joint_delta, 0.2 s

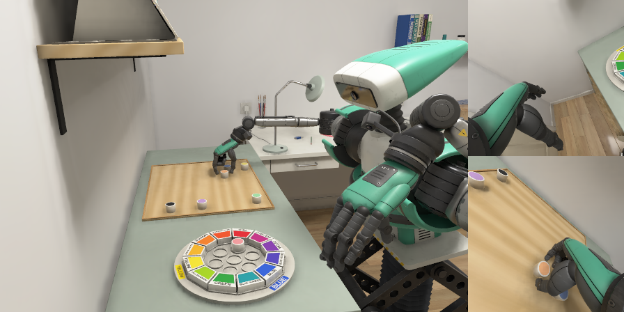R joints 123 106 -111 98 90 -54 -9, 446 -563 33, 0 0 -100, 100 0 0, 27, tips 15 17 125, 15 76 126, 6 43 74, -10 40 66, -22 40 59. L joints 123 106 -65 135 92 -100 43, 336 386 256, 0 0 -100, -96 -29 0, 96, tips 15 12 123, 21 -106 124, 4 -106 125, -13 -107 122, -28 -104 102. Torso joints 185. Base. Camera 586 853 570, -12 -94 -32, -99 14 -2

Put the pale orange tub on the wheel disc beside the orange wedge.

R500500501500500500500494t500506500i500494500m500500499r500499499l500500500 B500500500
